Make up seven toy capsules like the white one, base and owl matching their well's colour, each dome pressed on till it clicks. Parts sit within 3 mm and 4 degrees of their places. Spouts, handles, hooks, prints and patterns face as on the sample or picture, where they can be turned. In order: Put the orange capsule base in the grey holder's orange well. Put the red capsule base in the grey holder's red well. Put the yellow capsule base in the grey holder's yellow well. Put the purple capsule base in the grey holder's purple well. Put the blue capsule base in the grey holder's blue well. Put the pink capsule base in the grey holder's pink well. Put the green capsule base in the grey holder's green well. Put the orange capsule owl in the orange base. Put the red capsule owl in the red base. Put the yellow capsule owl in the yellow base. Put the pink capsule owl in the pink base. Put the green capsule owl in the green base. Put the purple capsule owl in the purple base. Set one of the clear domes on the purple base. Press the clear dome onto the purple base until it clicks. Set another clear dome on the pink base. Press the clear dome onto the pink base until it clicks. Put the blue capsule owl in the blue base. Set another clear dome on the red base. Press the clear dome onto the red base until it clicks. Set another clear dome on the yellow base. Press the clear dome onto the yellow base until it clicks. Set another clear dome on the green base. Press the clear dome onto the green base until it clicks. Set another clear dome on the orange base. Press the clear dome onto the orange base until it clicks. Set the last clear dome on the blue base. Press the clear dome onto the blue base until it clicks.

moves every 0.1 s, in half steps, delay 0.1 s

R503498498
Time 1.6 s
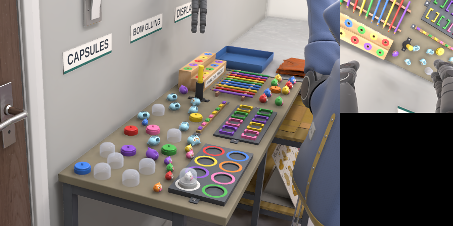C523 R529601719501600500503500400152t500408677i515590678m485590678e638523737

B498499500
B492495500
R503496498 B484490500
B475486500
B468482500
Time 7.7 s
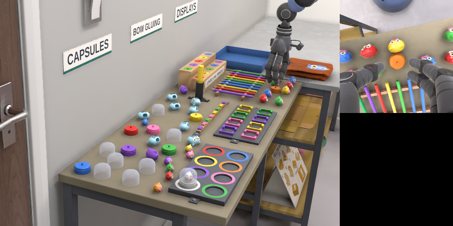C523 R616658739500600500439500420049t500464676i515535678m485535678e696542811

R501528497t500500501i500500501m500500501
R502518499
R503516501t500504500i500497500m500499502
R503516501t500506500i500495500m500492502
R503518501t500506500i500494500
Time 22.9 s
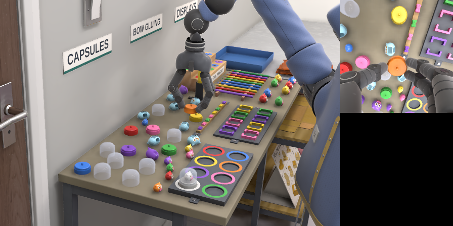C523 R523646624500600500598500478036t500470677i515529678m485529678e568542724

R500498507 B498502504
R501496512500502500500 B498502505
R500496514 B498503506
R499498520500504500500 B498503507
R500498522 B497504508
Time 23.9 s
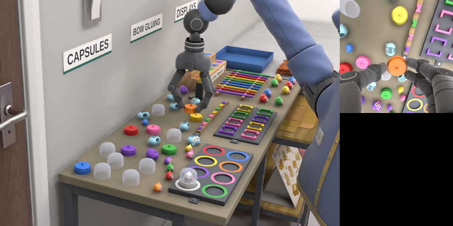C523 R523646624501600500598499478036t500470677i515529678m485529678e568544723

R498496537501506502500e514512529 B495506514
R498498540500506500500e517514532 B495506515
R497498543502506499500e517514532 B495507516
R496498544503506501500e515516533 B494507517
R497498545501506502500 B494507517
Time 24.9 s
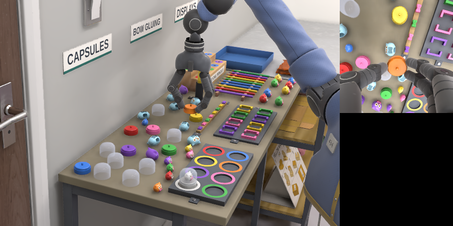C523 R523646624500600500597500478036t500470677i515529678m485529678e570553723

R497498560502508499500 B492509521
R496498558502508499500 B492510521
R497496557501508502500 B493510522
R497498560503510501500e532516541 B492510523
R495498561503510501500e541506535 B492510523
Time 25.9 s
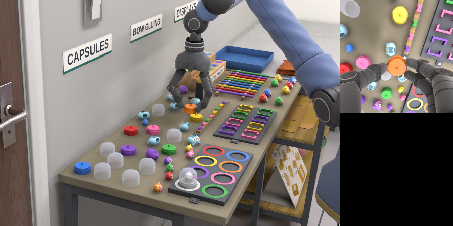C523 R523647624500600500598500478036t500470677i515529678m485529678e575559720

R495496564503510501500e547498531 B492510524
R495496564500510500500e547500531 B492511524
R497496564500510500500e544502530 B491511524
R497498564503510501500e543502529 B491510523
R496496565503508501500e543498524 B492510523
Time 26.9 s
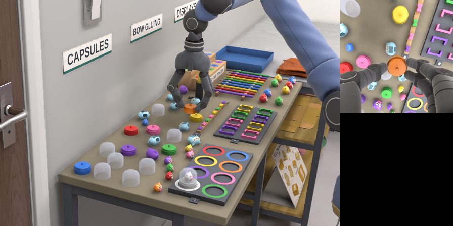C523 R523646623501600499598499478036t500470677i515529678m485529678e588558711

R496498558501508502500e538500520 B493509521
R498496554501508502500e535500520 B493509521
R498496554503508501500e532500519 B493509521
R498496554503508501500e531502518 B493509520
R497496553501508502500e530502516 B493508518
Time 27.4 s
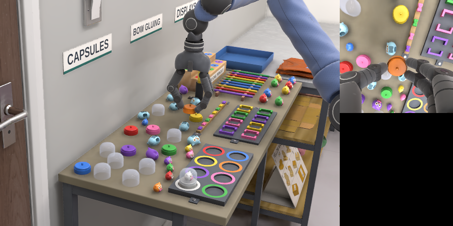C523 R523647623501600500598499479036t500470677i515529678m485529678e594558705

R497496550500508500500e527500515 B493508518
R498496547500508500500e524500515 B494508518
R497498543503506501500e523502513 B494507517
R497498543503506501500e522502512 B495507515
R497496543501506502500e522502512 B495507515
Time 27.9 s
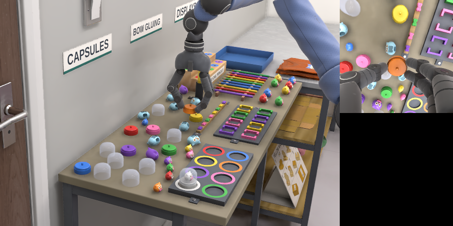C523 R523647623501600500598499479036t500470677i515529678m485529678e598558701

R500494539501506502500e521500513 B495506514
R500496536e517502510 B495506514
R499498534500504500500e514502510 B496505512
R498498530500506500500e513502508 B496505511
R497496528 B496505511
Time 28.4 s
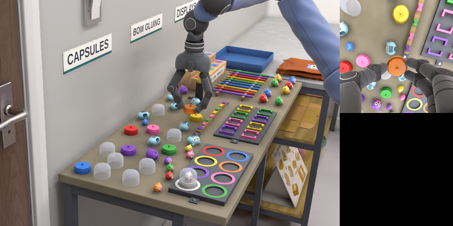C523 R523647623501600500598499479036t500470677i515529678m485529678e602557699

R500496524503504501500 B496504510
R500494522 B497503508
R502498521500504500500 B498503507
R501498516 B498503506
R501496512 B498502505
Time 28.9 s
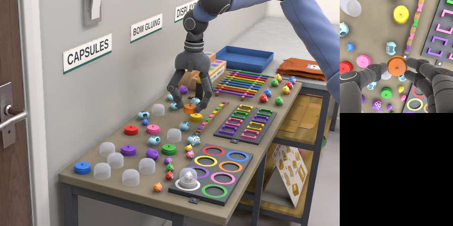C523 R523647622501600500598499479036t500470677i515529678m485529678e603558697

R501496512501502502500 B499502504
R501496509e506498501 B499502503
R502496503 B499501502
R504496502500500500500
hold
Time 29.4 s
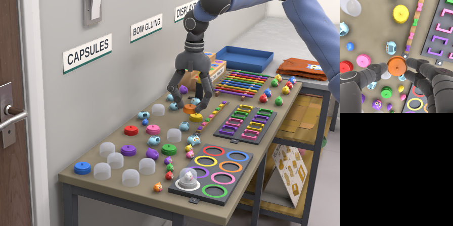C523 R523646622500600501598500479036t500470677i515529678m485529678e604557696

hold
hold
R508498490500502500500e501496497
R512500478498508501500e505484489
R520502458498516501500e509466474
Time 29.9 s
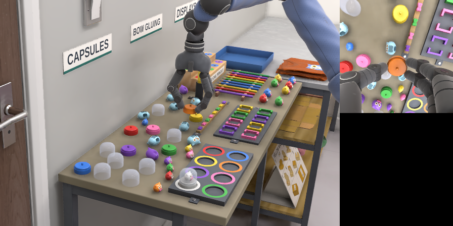C523 R524647621500600500597500477036t500470677i515529678m485528678e605555695

R529504439500522500500e510456462
R536508421500532500500e492474470
R542510409498542501500e469500482
R542512404497548499500e455512487
R544512403497550499500
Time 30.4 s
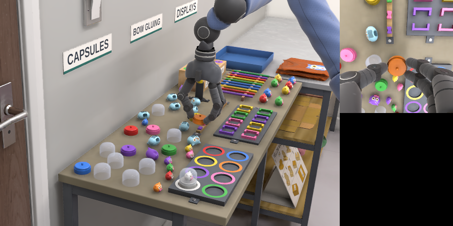C523 R531649604500600501589501454036t500470677i515529678m485528678e603548687

R545510402497550499500
R545510402497552499500
R544510403497550499500
R543510406497546499500
R540512416496536501500
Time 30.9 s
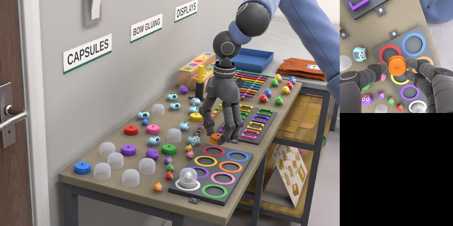C523 R544653577500600502555502417036t500470677i515529678m485528678e589546673

R533512430494528499500
R522514454496518498500
R513514477497510499500
R506508491
R503498498497502499500
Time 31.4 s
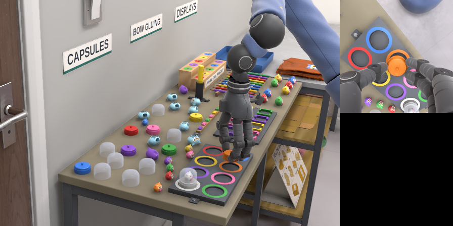C523 R551658563500600501538501407036t500470677i515529678m485528678e583546667

hold
hold
hold
hold
R503508501
R503516501
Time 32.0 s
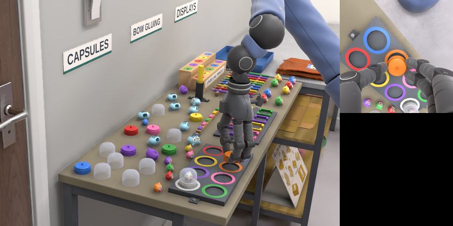C523 R551658563500600500537500407036t500470677i515529678m485528678e582547667

R503520501
R504518499
R504514499
R503510501
hold
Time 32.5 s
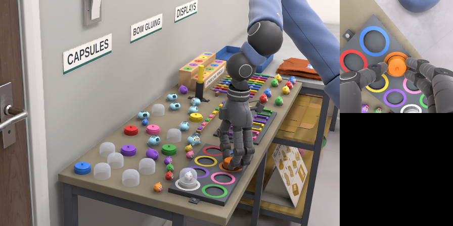C523 R551663563500600500538500407036t500470677i515529678m485528678e580549667

hold
hold
Rt500502499i500498499m500498499
Rt500501500i500499500m500499500
Rt500499500i500502500m500502500
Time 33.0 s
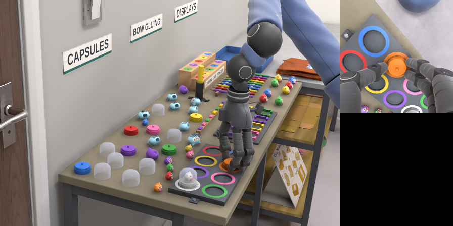C523 R551663563500600500538500407036t500470677i515529678m485528678e580549667

Rt500497500i500503500m500503500
Rt500497500i500504500m500504500
R502498499i500502500
hold
Rt500499500
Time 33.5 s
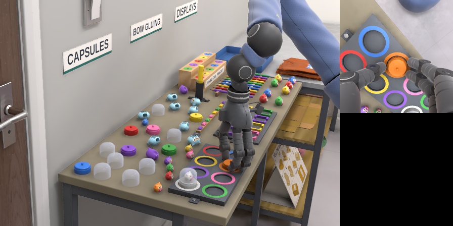C523 R551664563500600500538500407044t500466677i515533678m485532678e579549667

R503492501t500496500i500504500m500504500
R503482501
R493470507i500503500
R477460520
R458462535501502502500
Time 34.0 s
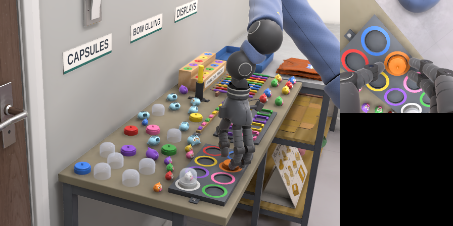C523 R549659565500600500538500407051t500463677i515536678m485536678e582548669

R441474552e517502518
R426484562e511508519
R422492567500502500500e505512518
R421494565501504502500e500512514
R422494567e512488497
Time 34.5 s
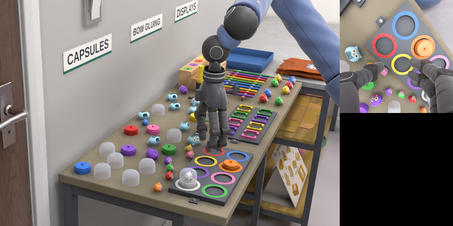C523 R531655579501600499536499407051t500462677i515536678m485536678e585550674

R422494567504504502500e519470482
R424492566e510480483
R421494565502504503500e496498491
R420496568e488504493
R420494568501504502500e483504490
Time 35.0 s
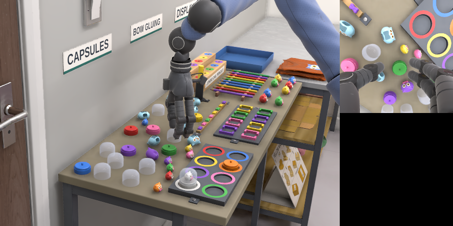C523 R508654596501600500533499405051t500462677i515536678m485536678e587546671

R422494567e478504486
R423494564502502503500
R423494564502502503500
R427496561
R437498554501502502500
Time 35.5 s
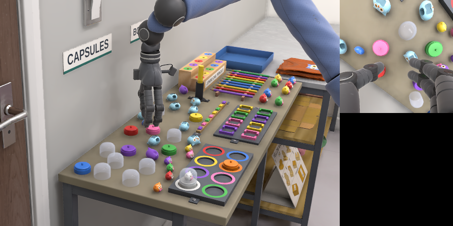C523 R486653613501600499531499405051t500462677i515536678m485536678e582547667

R455502540
R474508522502502503500
R489508509
R498504504
hold
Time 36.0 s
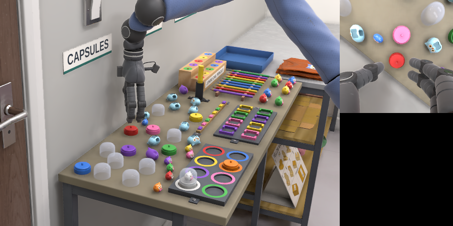C523 R477655620500600500529500404051t500462677i515536678m485536678e578549665

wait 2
R503496501
hold
R503494501
hold
R503494498
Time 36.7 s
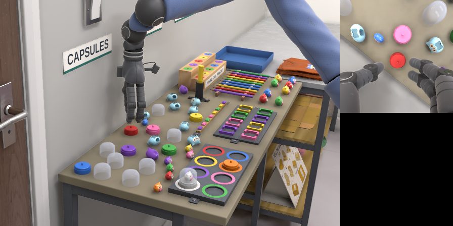C523 R477655621500600500529500404051t500462677i515536678m485536678e579549665

hold
hold
R502508499
R502520499
R502530499
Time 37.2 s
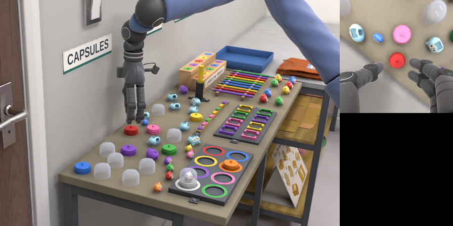C523 R477656620500600500529500404051t500462677i515536678m485536678e578549665

R502534499
R503532498
R504524499
R503514501500500500500
R503506501t500505500i500496500m500496500
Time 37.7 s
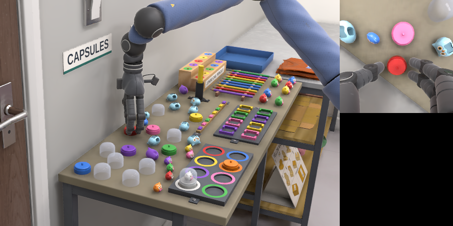C523 R477665620500600500529500404051t500462677i515536678m485536678e575554668

R502502499t500511500i500489500m500488500
Rt500503499i500497499m500497499
R503498501t500502500i500498500m500498500
Rt500501500i500499500m500499500
Rt500506500i500496500m500496500
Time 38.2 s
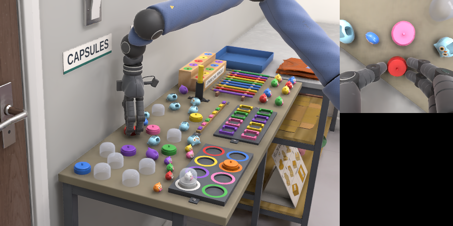C523 R477666620500600500529500404039t500469677i515530678m485531678e575554668

Rt500508498i500494499m500493499
R502494499
R502486499i500495499
R506474498t500505499m500495499
R519458492
R535448481i500496499e523474494
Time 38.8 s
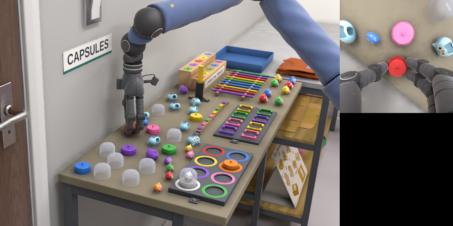C523 R477663620500600500529500404036t500470677i515529678m485529678e577552668

R560454467e532476505
R582468457e537486519
R590482452e535494527
R594490449
R595496448
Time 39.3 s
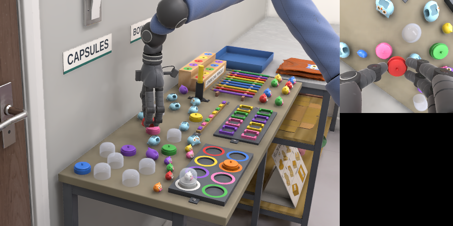C523 R496655610499600500529501404036t500470677i515529678m485529678e588547673

R597498447
R597498447
R597498447
R597498447e516504516
R595498448e513502513
